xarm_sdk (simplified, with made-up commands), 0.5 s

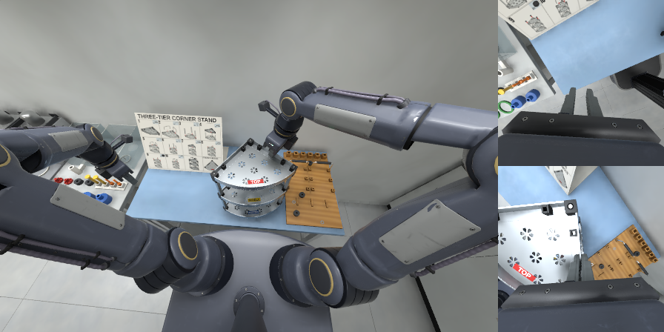R 402 -47 331, 9 15 -99, 82 -57 -1, 3. L 309 476 231, 0 0 -100, -50 -86 0, 20. Base. Camera 42 7 785, 55 4 -84, 8 -100 0
right.set_servo_cartesian([401.7, -47.4, 330.5, -179.2, -9.8, 55.0])
right.set_gripper_position(20)
left.set_servo_cartesian([309.2, 476.0, 231.1, -179.9, 0.0, -30.3])
left.set_gripper_position(151)
base.move(0.0, 0.0, 0.0)

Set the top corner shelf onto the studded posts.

right.set_servo_cartesian([401.0, -47.3, 313.5, -178.7, -10.0, 54.9])
right.set_gripper_position(2)
left.set_servo_cartesian([309.3, 476.0, 231.0, -179.9, -0.1, -30.4])
base.move(0.0, -0.1, 0.0)
